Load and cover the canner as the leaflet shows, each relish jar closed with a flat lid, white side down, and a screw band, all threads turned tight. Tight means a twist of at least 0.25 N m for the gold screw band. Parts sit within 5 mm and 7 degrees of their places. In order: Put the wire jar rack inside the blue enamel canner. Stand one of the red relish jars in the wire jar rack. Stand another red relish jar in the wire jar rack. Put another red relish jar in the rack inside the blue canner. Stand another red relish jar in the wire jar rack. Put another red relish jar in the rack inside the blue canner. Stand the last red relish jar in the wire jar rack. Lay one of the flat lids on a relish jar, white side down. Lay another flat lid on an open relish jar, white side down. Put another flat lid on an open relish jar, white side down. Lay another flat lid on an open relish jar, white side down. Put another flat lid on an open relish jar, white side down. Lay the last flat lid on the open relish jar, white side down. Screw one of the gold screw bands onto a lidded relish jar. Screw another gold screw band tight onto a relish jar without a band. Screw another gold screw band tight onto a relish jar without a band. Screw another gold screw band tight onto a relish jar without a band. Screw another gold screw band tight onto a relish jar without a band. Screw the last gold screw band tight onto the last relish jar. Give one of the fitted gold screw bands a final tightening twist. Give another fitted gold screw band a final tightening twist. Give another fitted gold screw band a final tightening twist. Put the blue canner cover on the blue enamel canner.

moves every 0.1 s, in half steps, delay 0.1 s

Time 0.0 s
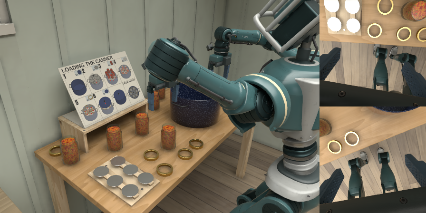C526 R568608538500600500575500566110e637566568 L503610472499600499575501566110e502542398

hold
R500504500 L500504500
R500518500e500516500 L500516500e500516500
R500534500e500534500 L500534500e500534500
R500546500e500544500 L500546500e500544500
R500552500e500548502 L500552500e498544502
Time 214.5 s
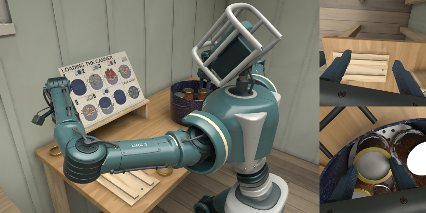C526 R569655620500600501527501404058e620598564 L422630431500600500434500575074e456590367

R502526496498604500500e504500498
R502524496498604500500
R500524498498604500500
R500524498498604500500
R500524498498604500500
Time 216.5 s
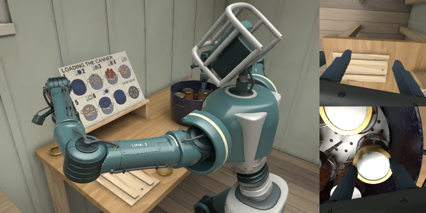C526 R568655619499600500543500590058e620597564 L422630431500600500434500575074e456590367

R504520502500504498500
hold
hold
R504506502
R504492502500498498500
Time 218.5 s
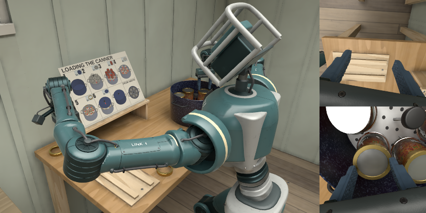C526 R569653619501600500405501470058e620597564 L422630431500600500434500575074e456590367

R500500502500398500500
R502500502500398502500e502494498
R502500502500404502500
R500498502500440500500
R500500500500480500500
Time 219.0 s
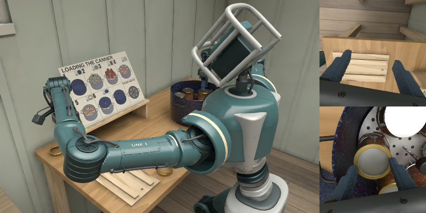C526 R569653620500600500465500406058e620597564 L422630431500600500434500575074e456590367

R500502500500498500500
hold
R500500500
hold
R500506500
R500518498
R502528496500508500500
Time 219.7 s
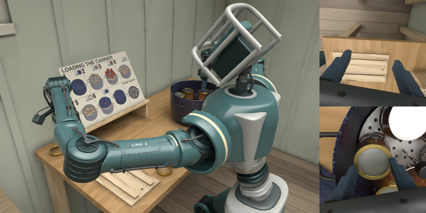C526 R569654620500600500468501405058e620597564 L422630431500600500434500575074e456590367

R502528496500522500500
R504530496500546500500
R504538496498572498500
R504542496498590498500
R505544494498600498500
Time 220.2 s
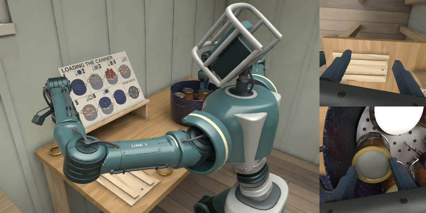C526 R569655619499600501438500421057e621598564 L422630431500600501434499575074e456590367

R505544494498608498500
R504544496496608498500e498506502
R504544498496606498500e496502502
R502544498496606500500e498506502
R502544498496604500500e500508500
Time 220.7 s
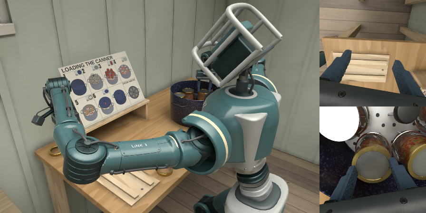C526 R568656619500600502400499509057e621598564 L422630431500600501434499575074e456590367

R502544498498604500500e500504500
R502542500498606502500
R502542500498606502500
R502542500498604502500
R502542500500606502500
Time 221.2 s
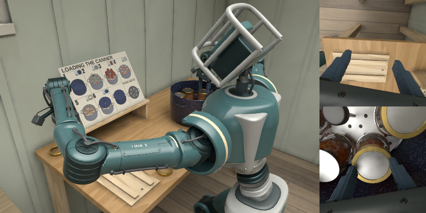C526 R568656619500600501461499592057e620597564 L422630431500600501434499575074e456590367

R506542505500606500500
R507542507500606498500
R508542505500582498500e504504498
R508542503500540498500e504500498
Re504504498
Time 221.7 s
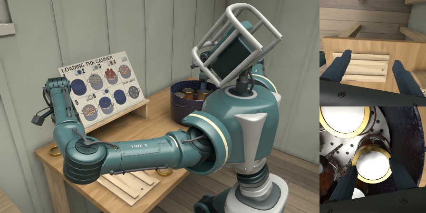C526 R568656619499600501541500591057e619597565 L422630431500600501434499575074e456590367

hold
R499506506498500500500
hold
hold
hold
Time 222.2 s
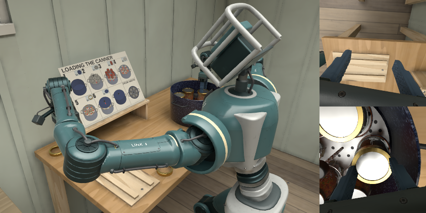C526 R567656620499600500545501589057e619597565 L422630432500600500434500575074e456590367

hold
R502486500500500500500
R500464498
R497440494500496500500
R492428483500492500532
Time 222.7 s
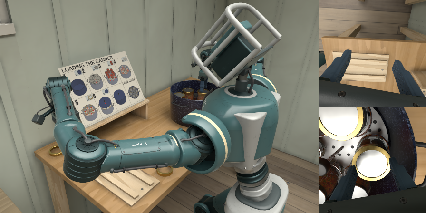C526 R568652619499600500545500589058e620596564 L422630432500600500434500575074e456590367

R482446458500480500500
R473470433500466500500
R461488409500454500500
R455498391500446500500e521498492
R452500384498444500500
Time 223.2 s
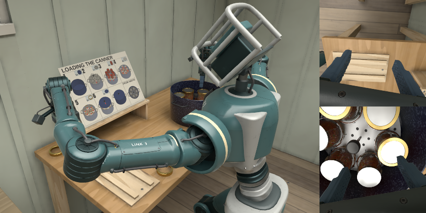C526 R560640602499600501516499599090e625594562 L422630431500600500434500575074e456590367

R450500380498442500500
R450502382498440500500
R452502382498440500500
R452502382498442500500e467480507
R450504382498442500500e457472508
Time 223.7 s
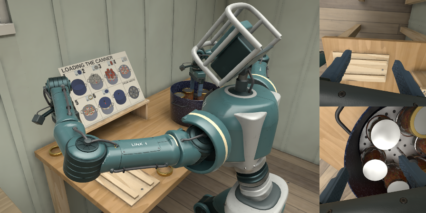C526 R546640570499600501461499592090e620591563 L422630431500600500434500575074e456590367

R452510382498442500500
R453520387498444500500
R453536389498444500500
R453548391498446500500
R455552393498446500500e400488500
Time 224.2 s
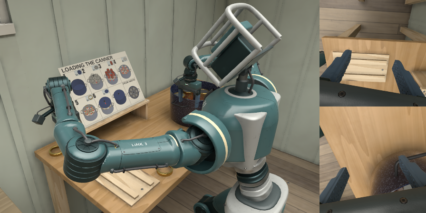C526 R533646539500600501419500559090e600586566 L422630431500600500434500575074e456590367

R457554393498446502500
R457554393498448502500
R455554395498448500500
R455554393498446500500
R455554395498448502500
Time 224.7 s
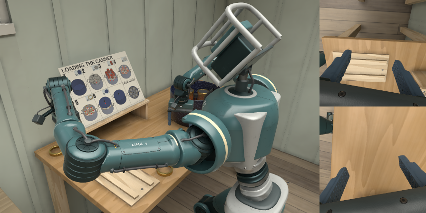C526 R521660509501600500401501511090e568587561 L422630432500600500434500575074e456590367

R457554395498448502500e385526442
R457554393500448502500
R458552399500450502500
R461548409498454500500
R469538430498464500500
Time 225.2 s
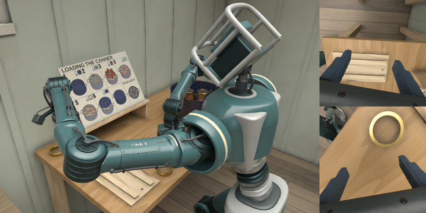C526 R510673484500600500405500468090e544594546 L421630431500600500434500575074e456590367

R479524452500476502500
R488512477
R497504494
hold
R500500500
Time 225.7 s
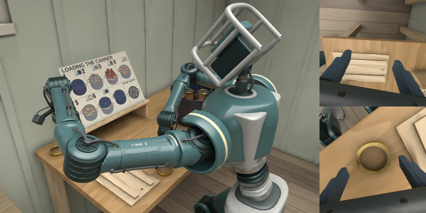C526 R506679472500600500413500450090e535599537 L422630432500600500434500575074e456590367

R498502500
R498512500500498500500
R496526500
R498538500
R500544500
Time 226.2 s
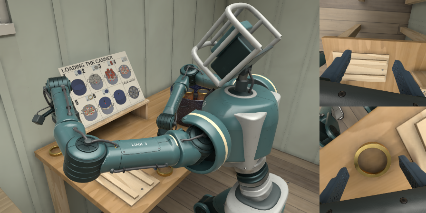C526 R505684472500600500414500449090e534602536 L422630431500600500434500575074e456590367

R500536498
R500524500
R500512500
R500504500
hold
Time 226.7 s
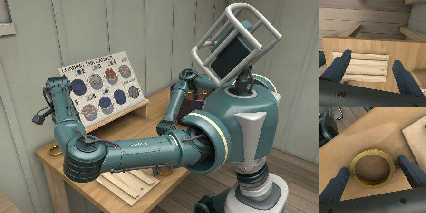C526 R505690472500600500414500449090e533606535 L422630431500600500434500575074e456590367

R500500500500500500472
hold
hold
hold
hold
hold
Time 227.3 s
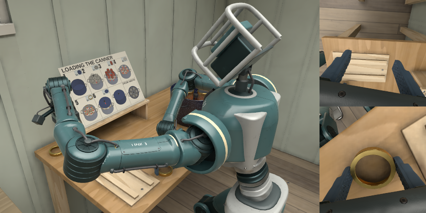C526 R505690472500600500414500449072e533606535 L422630431500600500434500575074e456590367

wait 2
R501482506500498500500
R505462515500490500500
R512446537500472500500e530456537
R518438562500456500500e549446553
R524436583498440500500
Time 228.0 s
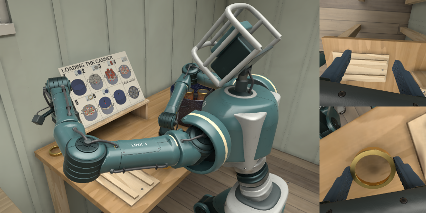C526 R507679480499600500425499433072e540597543 L421630431500600500434500575074e456590367

R528438595500430498500
R530442598500428498500
R530444600500426498500
R530442602500426500500
R530442602500426500500
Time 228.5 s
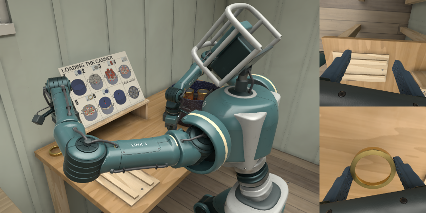C526 R516663508500600499485499401072e567589560 L422630431500600500434500575074e456590367

R530442602502426498500
R530442602502426498500
R528442601500424500500e591494515
R527444603500424500500e582496508
R529448606502424498500e572502505
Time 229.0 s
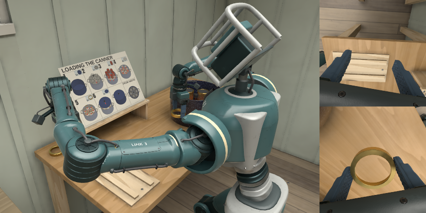C526 R524646536500600499553500415072e593587566 L422630431500600500434500575074e456590367

R529454608502422498500e562508502
R529468610500420500500e552510499
R531482612500418500500
R532492614502416498500
R529502610502418498500
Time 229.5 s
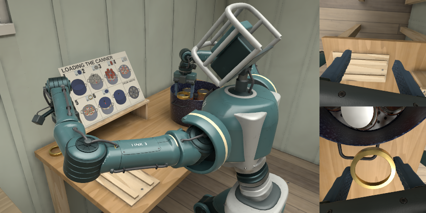C526 R533638566500600499597500476072e608591566 L422630431500600500434500575074e456590367

R525514593500430500500
R519526570502448500500
R510536543502468500500
R504538521502484500500
R501524506
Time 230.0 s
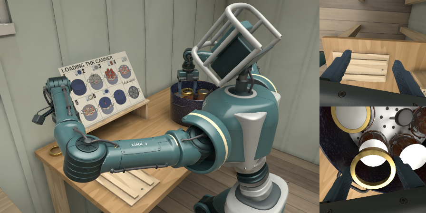C526 R538645583500600500598500518072e611595566 L422630431500600500434500575074e456590367

hold
hold
hold
R500516502
R500530502
R500536502
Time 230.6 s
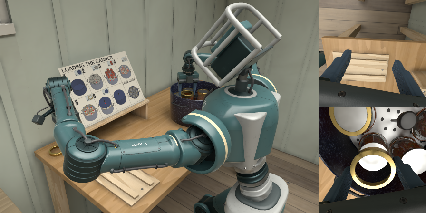C526 R538649583500600500598500519072e611597566 L422630431500600500434500575074e456590367

R500536502
R500530500
R500522500
R500518500e500500500
R500516500e498494500
